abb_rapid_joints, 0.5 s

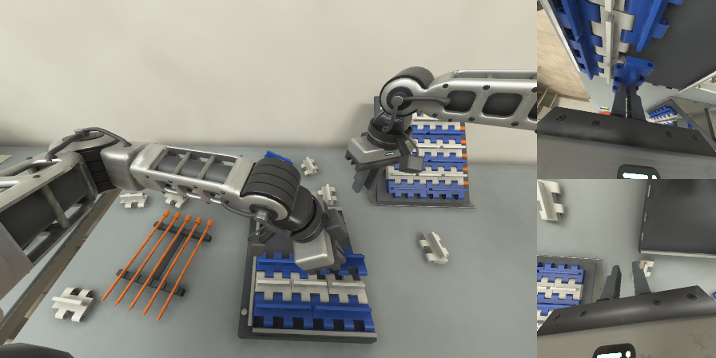R joints 102 34 -107 94 -81 79 33, 471 -144 114, -1 -1 -100, -42 91 0, 21. L joints 72 24 -87 125 -117 62 20, 303 -80 95, 8 -57 -82, 99 13 0, 5. Torso joints 436. Base. Head 10 45. Camera 120 14 451, 70 12 -71, 17 -99 0
T_ROB_R: MoveAbsJ [101.7,33.6,-107.3,93.7,-80.8,79.2,32.6], vmax, fine, tool0;
T_ROB_R: g_MoveTo 20.8;
T_ROB_L: MoveAbsJ [71.7,23.9,-87.0,124.8,-117.3,62.4,19.5], vmax, fine, tool0;
T_ROB_L: g_MoveTo 4.8;
Set_torso [435.6];
Set_base [0.0,0.0,0.0];
Set_head [9.8,44.9];

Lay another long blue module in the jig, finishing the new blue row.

T_ROB_R: MoveAbsJ [95.3,20.6,-108.0,77.3,-81.5,75.4,48.8], vmax, fine, tool0;
T_ROB_L: g_MoveTo 0.0;
Set_base [-0.1,0.0,0.0];
